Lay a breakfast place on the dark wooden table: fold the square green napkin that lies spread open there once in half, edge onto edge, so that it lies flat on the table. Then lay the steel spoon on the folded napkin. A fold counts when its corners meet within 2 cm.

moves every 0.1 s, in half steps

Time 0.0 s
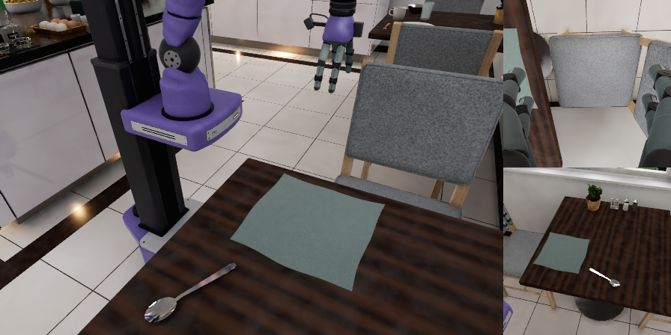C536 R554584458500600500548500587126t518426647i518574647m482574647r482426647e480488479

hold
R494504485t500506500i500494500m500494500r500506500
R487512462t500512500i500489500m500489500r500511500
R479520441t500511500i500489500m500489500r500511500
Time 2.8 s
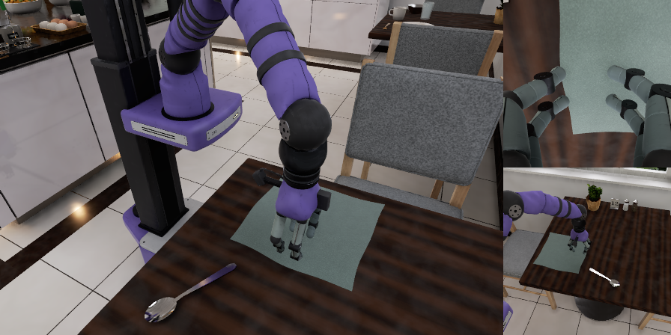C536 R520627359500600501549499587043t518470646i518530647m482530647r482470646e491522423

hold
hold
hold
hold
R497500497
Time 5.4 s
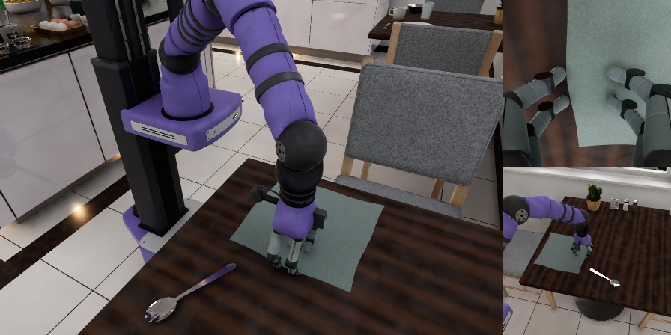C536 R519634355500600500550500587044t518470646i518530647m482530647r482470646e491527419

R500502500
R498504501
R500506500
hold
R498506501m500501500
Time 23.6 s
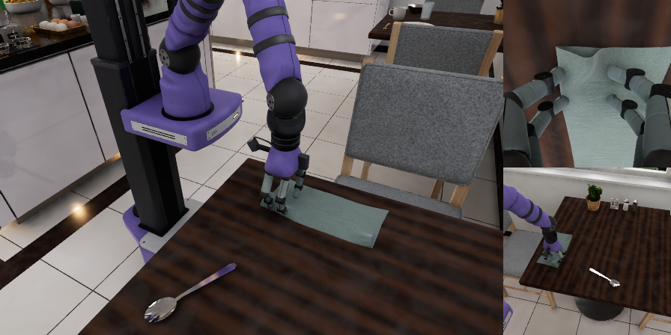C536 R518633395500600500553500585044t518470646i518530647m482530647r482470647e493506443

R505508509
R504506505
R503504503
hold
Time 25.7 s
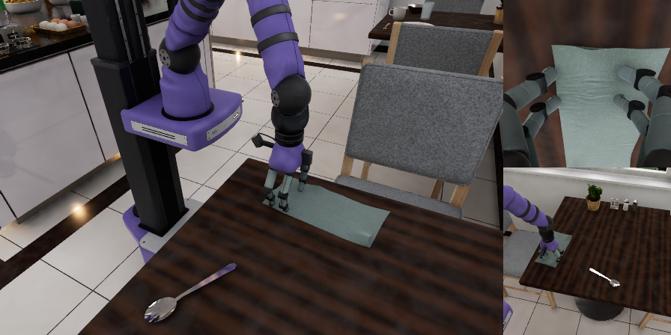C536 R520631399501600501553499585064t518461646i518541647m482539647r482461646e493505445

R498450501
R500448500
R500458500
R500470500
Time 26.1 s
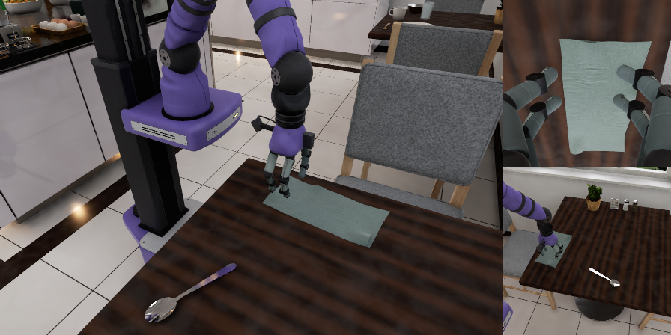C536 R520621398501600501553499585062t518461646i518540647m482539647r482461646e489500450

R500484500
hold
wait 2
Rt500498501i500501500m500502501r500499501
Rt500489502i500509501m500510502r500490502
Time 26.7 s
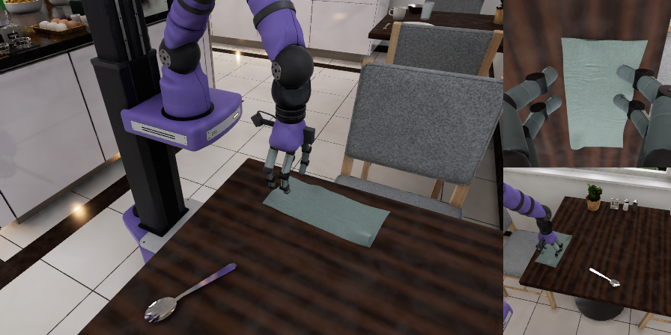C536 R520619398501600501553499585063t518461647i518540647m482539647r482460647e489499450

Rt500477503i500522502m500523502r500478502
Rt500473500i500527500m500527500r500473500
Rt500479498i500524498m500524498r500476498
Rt500488498
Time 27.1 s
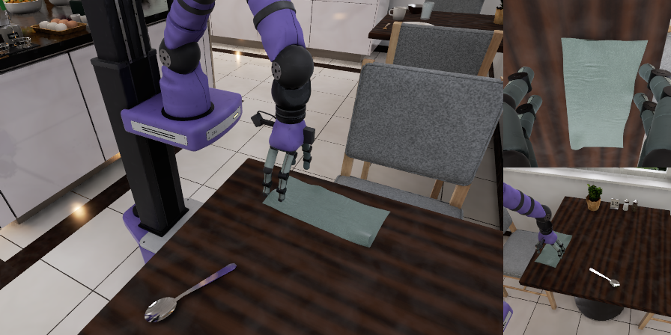C536 R520619398501600501553499585120t518432648i518567648m482568648r482432648e489499450

Rt500493498
Rm500502499
hold
R491500492500508500500t500511500i500495500m500495500r500505500e506504500
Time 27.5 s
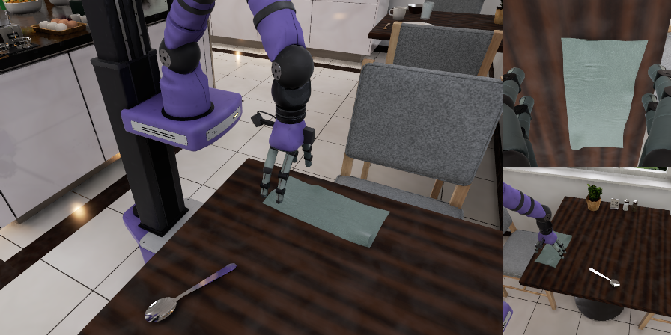C536 R520619398501600501553499585126t518425646i518573647m482574647r482426647e489499450

R481500476500522500500t500514501i500489500m500489500r500511500
R474502468500532500500t500512500i500489500m500489500r500511500
R471502465500534500500t500507499i500490499m500490499r500510499
R471500465500534500500t500505499i500490499m500489499r500510499
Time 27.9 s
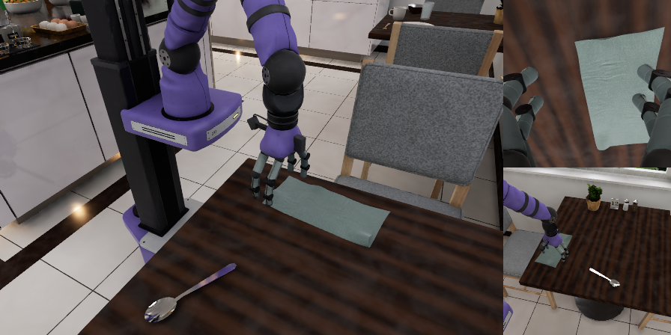C536 R515619392501600501570499571104t518441647i518560647m482561647r482440647e489501448

R471500465500536500500t500504500i500489500m500489500r500510500
R473502464500536500500t500505500i500488500m500488500r500512500
R471502465501536502500t500507500i500488496m500487496r500512497
R471502465501534502500t500508500i500488492m500488492r500511493
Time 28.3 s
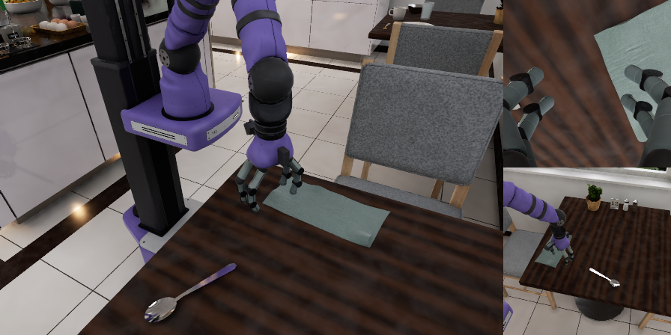C536 R509620385501600501585499552086t518446646i518548647m482548646r482452647e489503444

R472502466498534501500t500508500i500488486m500487486r500512487
R472502466498536501500t500508497i500488488m500488488r500512487
R471500465500536500500t500509493i500489492m500489492r500511491
R471502465500534500500t500509489i500490497m500490497r500510496
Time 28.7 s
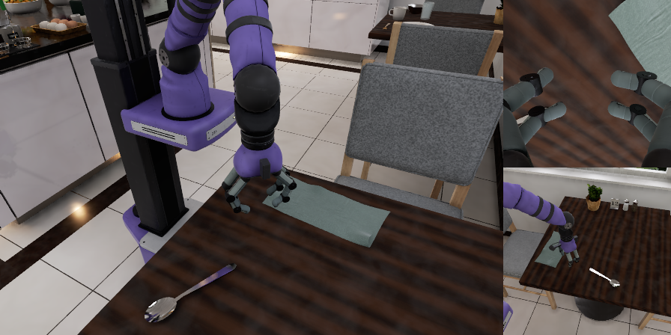C536 R502620376500600501597500524055t518459643i518529631m482529631r482470632e490506440

R471502465500534500500t500512487i500494499m500494499r500506499
R472502466500536500500t500511491i500495500m500496500r500505500e507518481
R471502465498536501500t500508496r500503500
R473500464498534501500t500506499
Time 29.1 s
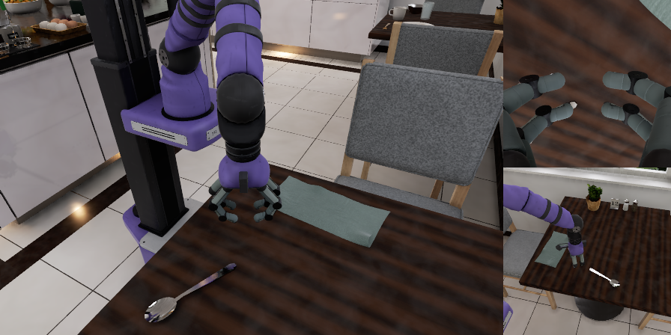C536 R496621369500600500600500500035t518472631i518523631m482523630r482476631e491510436

R471500465500534500500t500505500
R471502465500534500500t500504500
R474502466500534500500
R472502466500536500500
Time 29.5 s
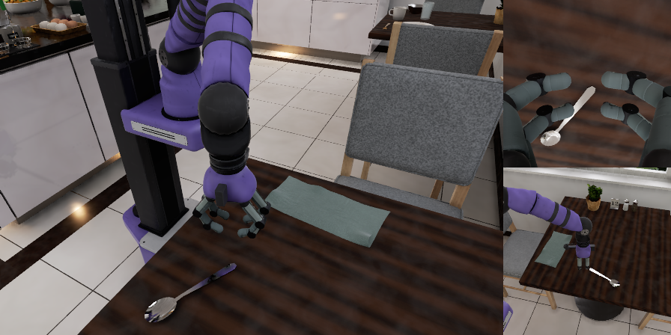C536 R490621360500600500595500470028t518478631i518522631m482522630r482478631e490514430

R471502465500536500500
R471502465500534500500
R471500465498534501500
R472502466498536501500
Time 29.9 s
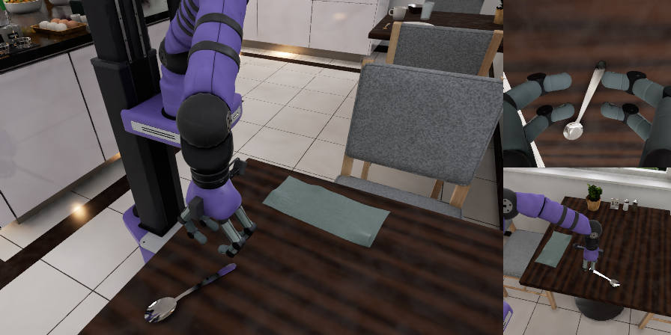C536 R483622352500600500584500445028t518478631i518522631m482522630r482478631e489519425

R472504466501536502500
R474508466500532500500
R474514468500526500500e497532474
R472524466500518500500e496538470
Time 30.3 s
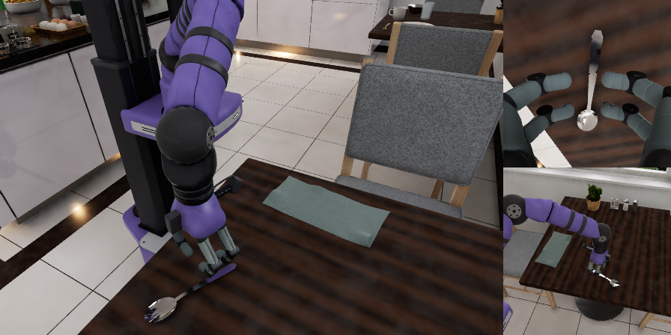C536 R477623345500600500568501426028t518478631i518522631m482522630r482478631e488525419

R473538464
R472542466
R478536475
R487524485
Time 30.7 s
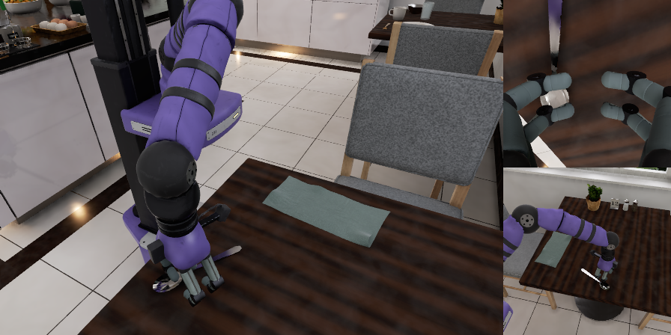C536 R472631338500600501565501424028t518478631i518522631m482522630r482478631e485534411

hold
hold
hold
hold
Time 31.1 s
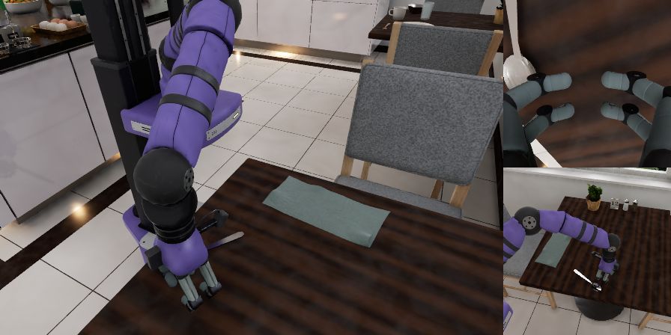C536 R471633337500600501565500424028t518478631i518522631m482522630r482478631e485535411

R504496522498506501500
R507494548498512501500
R510490566500514500500
R511490574500516500500
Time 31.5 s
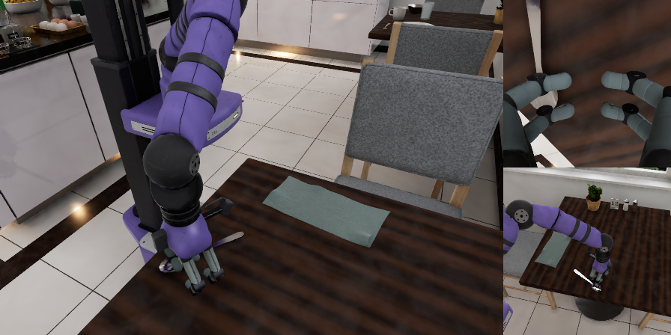C536 R472632346500600500560500420028t518478631i518522631m482522630r482478631e488528417

R511492574500516500500
R510496566500514500500
R507508546500510500500
R504516530e513498511
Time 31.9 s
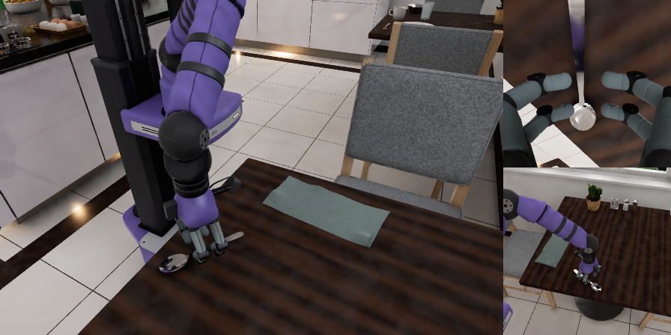C536 R474631359500600499551499414028t518478631i518522631m482522630r482478631e491519425

R502512514
hold
hold
hold
R501504502502496501500
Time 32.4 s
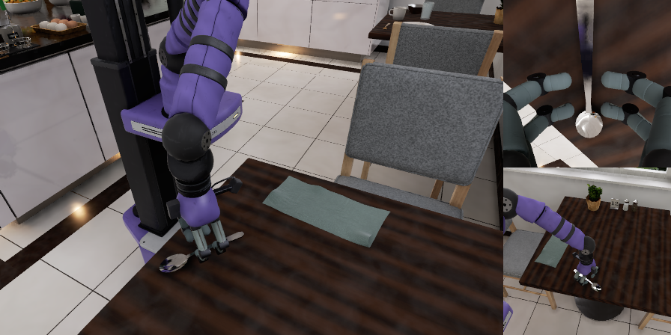C536 R475633361500600499551499414028t518478631i518522631m482522630r482478631e492520426

R499510502502494501500
R498514501
R498516501
R498516501
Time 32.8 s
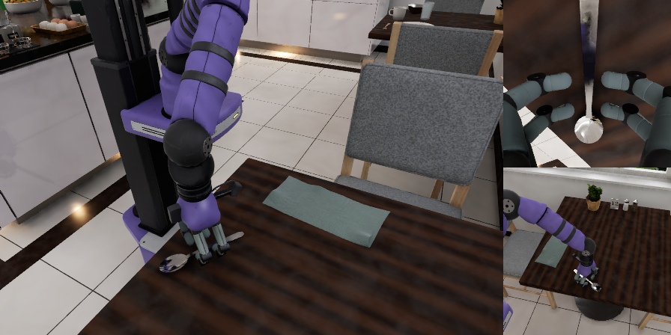C536 R474636362499600500553500415028t518478631i518522631m482522630r482478631e492522424

R500514500
R500510500
R500506500
R500504500
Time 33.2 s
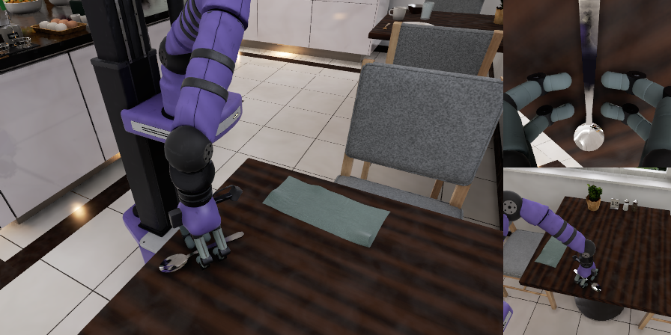C536 R474639362499600500553500415028t518478631i518522630m482522630r482478631e492523423

hold
R500502500502500499500
hold
Ri500501500r500501500
hold
Rt500502500i500498500m500498500r500503500
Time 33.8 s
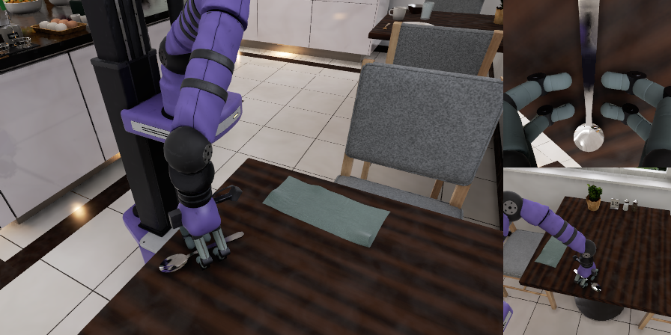C536 R474639362500600501553501415027t518478631i518522630m482522630r482478630e492523423

Rt500505500i500496500m500495500r500505500
Rr500505500
Ri500496500m500496500r500505500
Rt500502500i500496500m500496500r500505500
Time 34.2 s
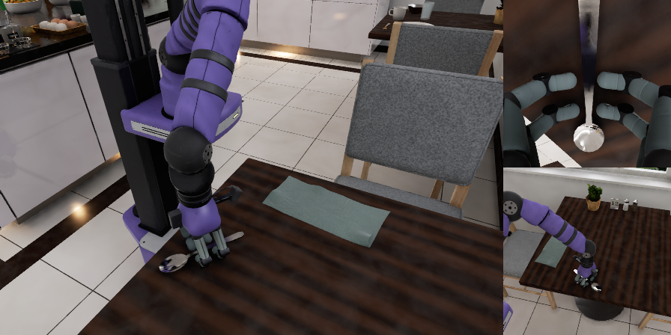C536 R474639362500600501553501415018t518483630i518517630m482517630r482484630e492523423

Rt500503500i500496500m500496500r500505500
Rt500503500i500496500m500496500r500505500
Rt500503500i500496500m500496500r500505500
Rt500503501i500496501m500496501r500505501
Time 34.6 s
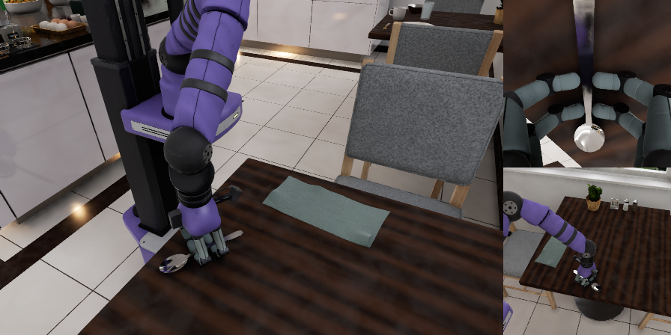C536 R474639362500600501553501415010t518487630i518513630m482512630r482489630e492523423

Rt500504500i500496500m500496500r500499500
Rt500501500i500501500m500501500r500499500
Rt500501499i500497498m500497498r500504498
Rt500502498i500495497m500495497r500508497
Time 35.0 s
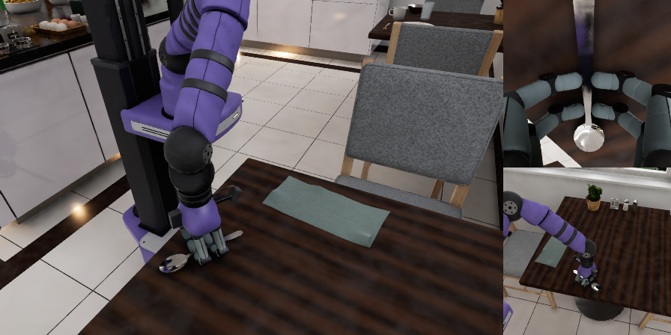C536 R474639362500600501553501415008t518488630i518512630m482512630r482490630e492523423

Rr500507497
hold
Rr500505498
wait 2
R500494500
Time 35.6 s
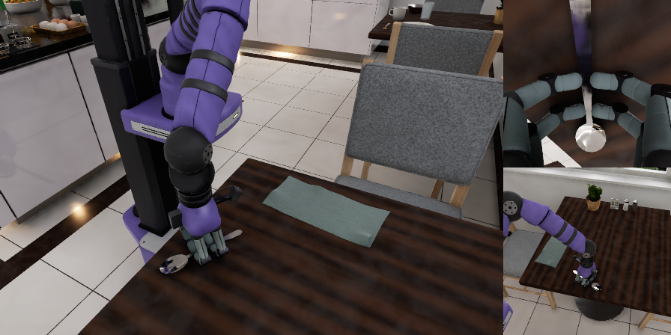C536 R474639362500600501553501415007t518488630i518511630m482512630r482491630e492523423

R501484502
R503474503500504500500
R509466504500510500500
R519454507500518500500
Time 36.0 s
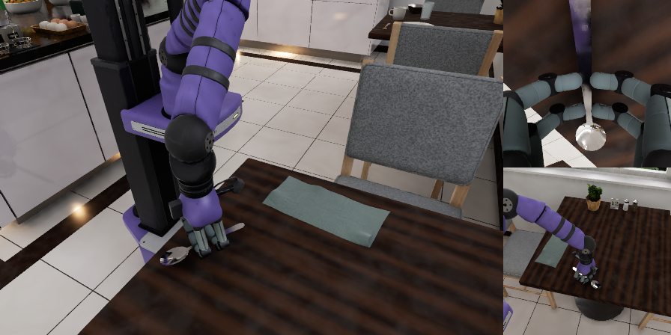C536 R476633362500600501548501412007t518488630i518511630m482512630r482491631e492520425

R531446514500524500500
R553458524500530500500
R571476532500534500500
R583490537500534500500e551500548
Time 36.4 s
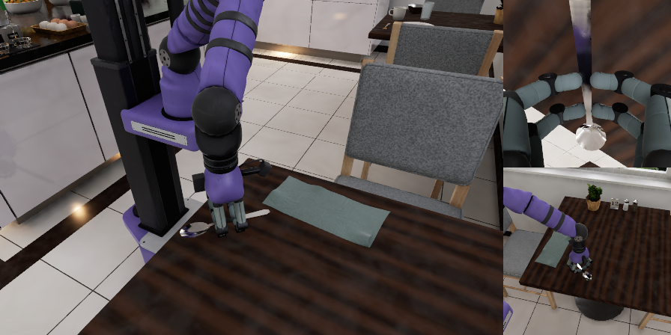C536 R489625368500600501526501403007t518488630i518511630m482512630r482491631e498516435

R588498539500532500500
R590502539500534500500
R590500539500534500500
R591500541500534500500
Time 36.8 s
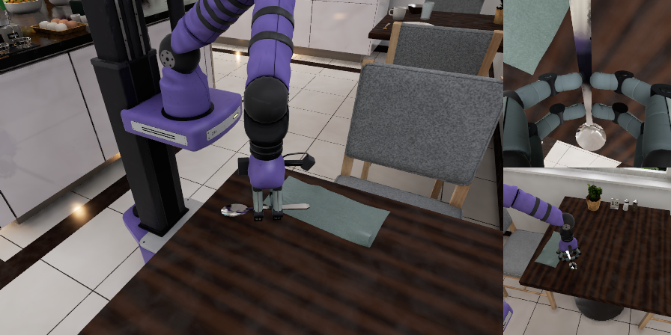C536 R507625376500600501503501400007t518488630i518511630m482512630r482491631e509517446

R590500539500534500500
R590500539500534500500e543518548
R588502539500532500500e543522548
R583508537500532500500
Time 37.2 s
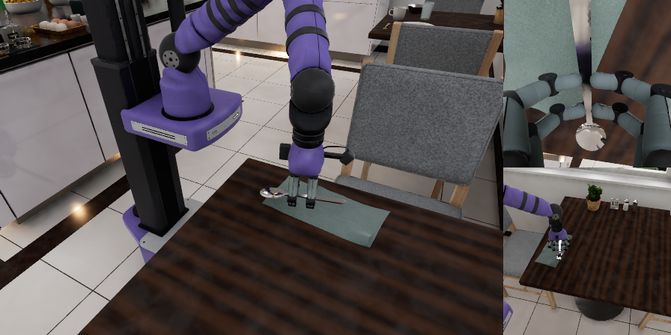C536 R527625385500600500478500403007t518488630i518511630m482512630r482491631e519521457

R574518533499532498500
R552530523499526498500
R531540514500520500500
R514538504500512500500
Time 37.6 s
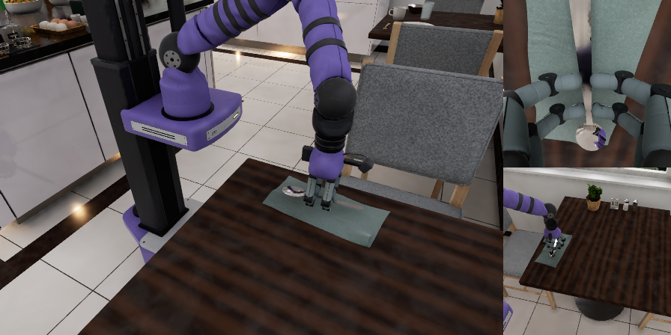C536 R539633391500600500457500410007t518488630i518511630m482512630r482491631e525527461

R507530502
R501524502
R500522500
hold
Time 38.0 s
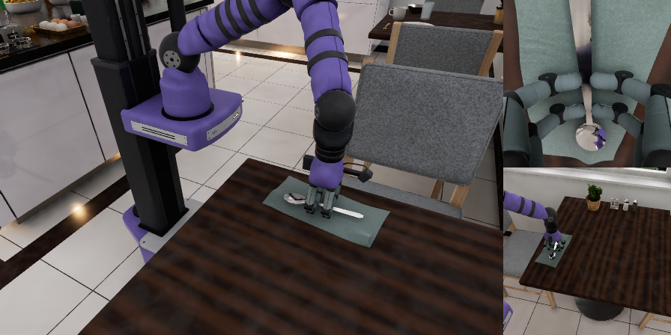C536 R540638391500600500457500410007t518488630i518511630m482512630r482491631e527530460

Ri500497499r500506496
hold
hold
Rt500501499i500497499m500496499r500504498
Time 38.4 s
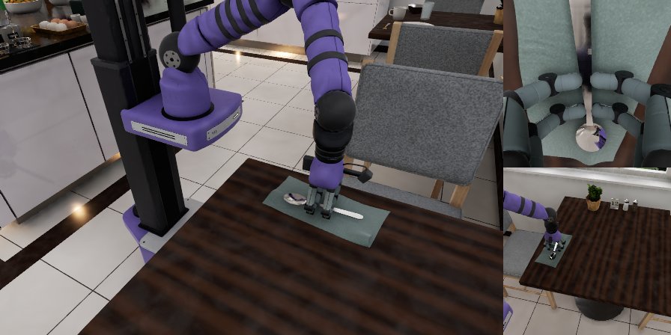C536 R540638391500600500457500410007t518488630i518511630m482512630r482491630e527530460

R500498500t500501500i500499500m500499500r500501500
R500490500t500499500i500501500m500501500r500499500
R498480501t500499500r500499500
R499464502t500498499i500502499m500502499r500498499e496484514
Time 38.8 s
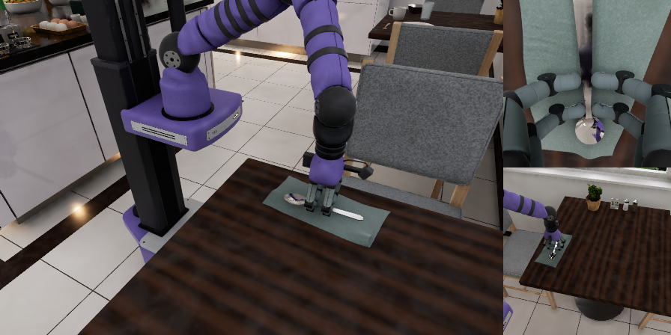C536 R540635391500600500457501410009t518487630i518512630m482513630r482490630e526529460

R497446503t500494500i500506500m500506500r500492500e491476519
R492424509t500489502i500511500m500511500r500487500
R485412515t500486501i500516501m500515501r500483501
R479410523t500488501m500512500r500487500
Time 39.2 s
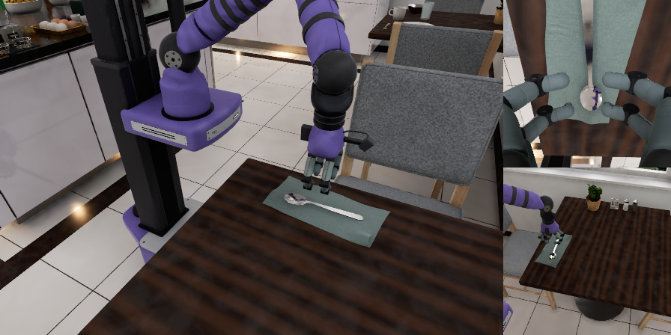C536 R538618394501600500457500410035t518474631i518525631m482525631r482475631e522520466

R475420528i500508500r500492500
R477440523
R484460517e486478523
R492480509t500501499
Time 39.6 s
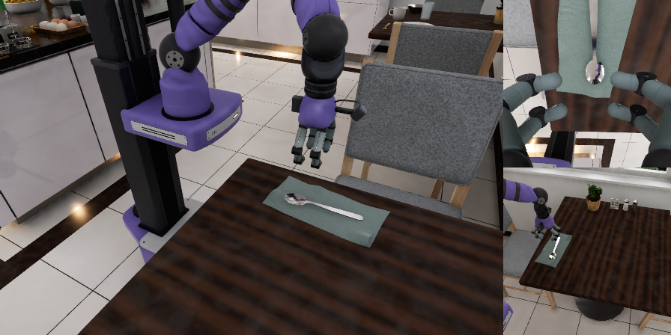C536 R533606398501600500457500410045t518469631i518530630m482530630r482470631e515511473

Rt500501499
hold
hold
hold
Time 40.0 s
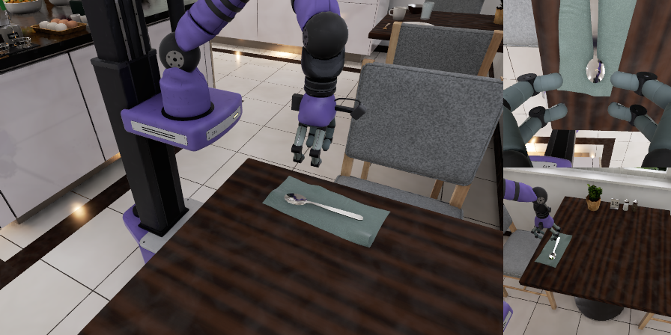C536 R533606398500600500457500410044t518470631i518530630m482530630r482470631e515511473

hold
hold
hold
hold
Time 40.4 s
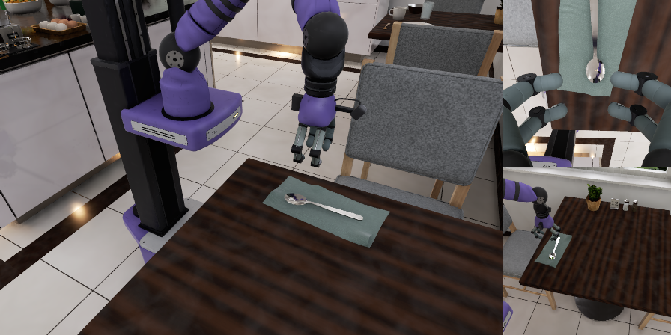C536 R533606398500600500457500410044t518470631i518530630m482530630r482470631e515511473

hold
hold
hold
hold
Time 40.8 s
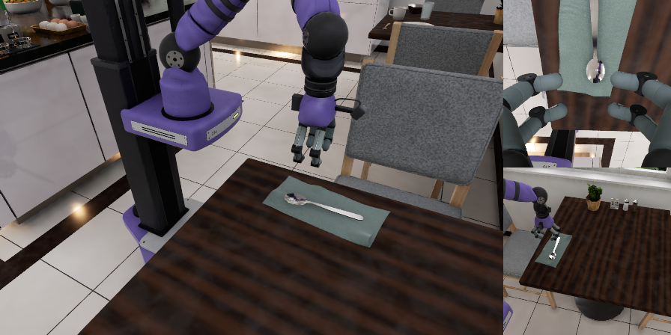C536 R533606398500600500457500410044t518470631i518530630m482530630r482470631e515511473

done
